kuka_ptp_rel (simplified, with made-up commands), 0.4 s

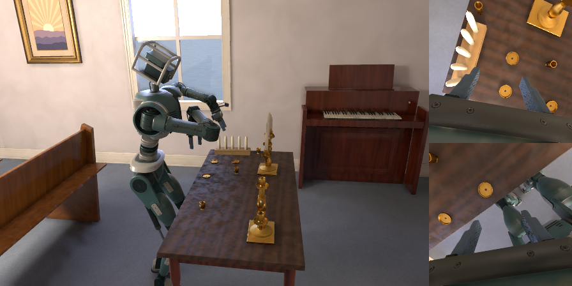R joints 76 -1 -88 118 -101 98 147, 227 69 228, 1 0 -100, -47 -88 0, 73. L joints 77 96 -87 130 -110 61 39, 379 388 237, 41 -1 -91, -1 -100 1, 73. Torso joints 435. Base. Camera 529 -1820 930, -9 94 -34, 100 9 -3

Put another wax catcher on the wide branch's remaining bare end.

SET_base({forward 24.0, left 39.0, turn_left -3.81})
